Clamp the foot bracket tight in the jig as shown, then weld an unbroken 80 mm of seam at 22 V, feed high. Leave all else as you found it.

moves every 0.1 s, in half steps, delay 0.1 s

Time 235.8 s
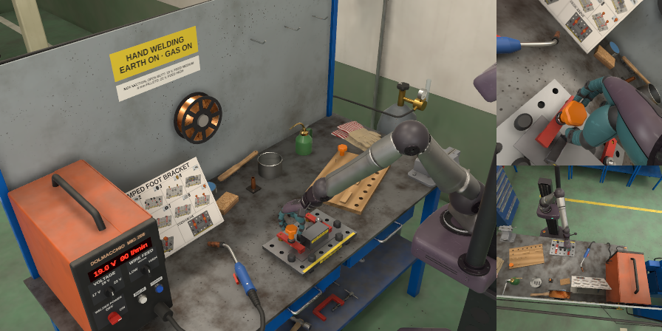C535 R525810587501600500411501546046t515516624i524577625m506577625r490540566l479540559e606693555

R500494498498430502500e529488673
R500494500498430502500
R500492502498430502500
R500492502498428502500e539536672
R500492500498418502500e541562676
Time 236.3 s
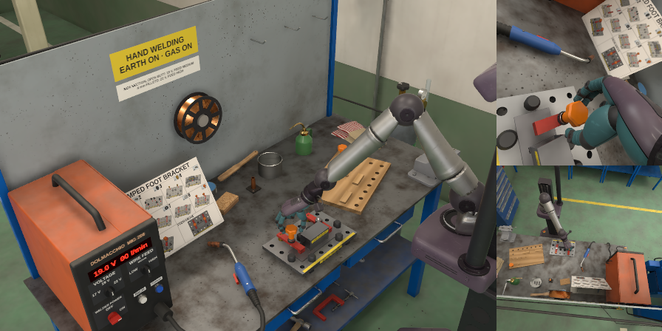C535 R525810587501600501400501500046t515516624i524577625m506577625r490540566l479540559e611693584

R500494498496400502500e537592680
R500492502496384502500
R500490506496372502500
R500492508496366502500
R502494506496362502500
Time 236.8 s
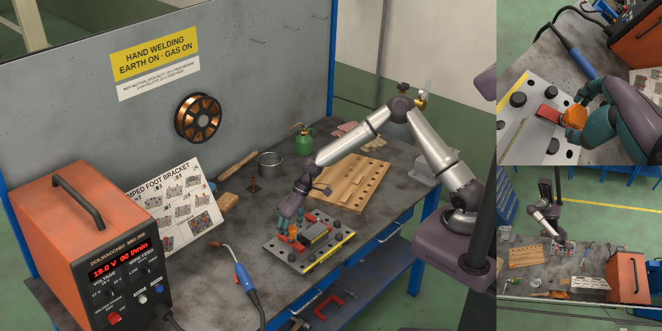C535 R524810586501600501430502428046t515516624i524577625m506577625r490540566l479540559e617711618

R502498506496368500500
R504498504498380500500
R504498502498408498500
R504498502498446498500
R504498502
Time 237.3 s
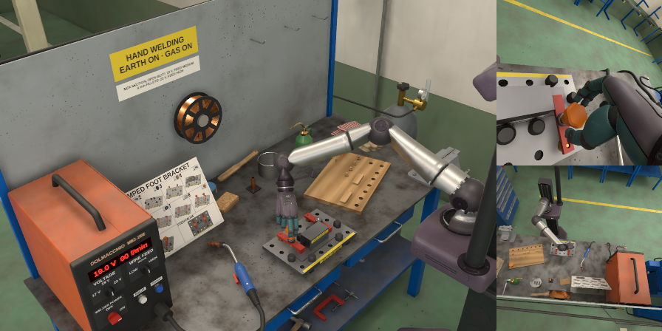C535 R524809587499600500509500400046t515516624i524577625m506577625r490540566l479540559e604733621

hold
Rt500510500i500489500m500490500
Rt500512500i500488500m500489500
Rt500511500i500492500m500492500
Rt500509498i499495498m500496498r500500499
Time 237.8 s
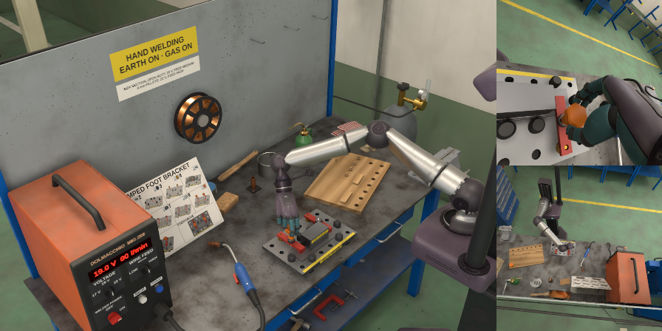C535 R524809587500600499515499401036t515521625i525571626m506572626r490540566l479540559e601735619

Rt502523493i498489496m499490495r500500497l500500498
Rt503534487i497482494m499484493
R502498500500506500500t503533488r500500497l501500497
R502498500500522500500t503533488i497480495m500482494r500500497
R502498500500550502500l501501498
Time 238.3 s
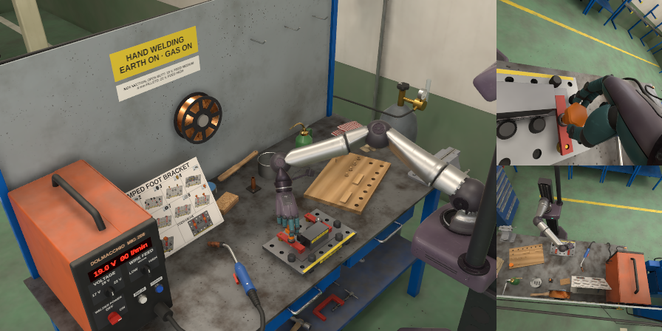C535 R524809587500600500513500401034t515523624i524571625m506573625r490540562l479540557e602735619

R502498500502588502500r500500497l500500498
R502498500500616502500
R502498500500634500500i497480494r500501497l500500498
R502498502500640500500
R502500500500640500500t503534487r500501498l500501498
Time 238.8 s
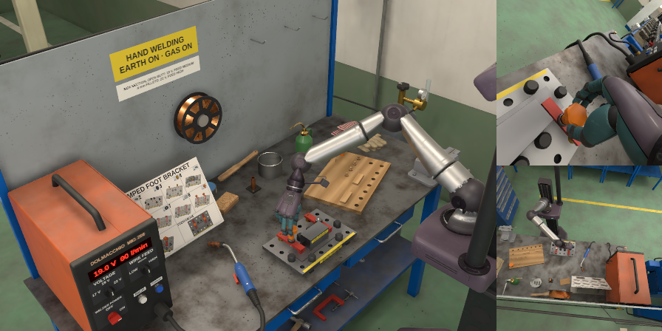C535 R524809587501600500443501418034t515523624i524571626m507572625r490541558l479540553e614722624

R504500502500630502500
R504500504500610502500
R504500504502592502500r500501499l500501499
R504500504502580502500
R504500504502574500500
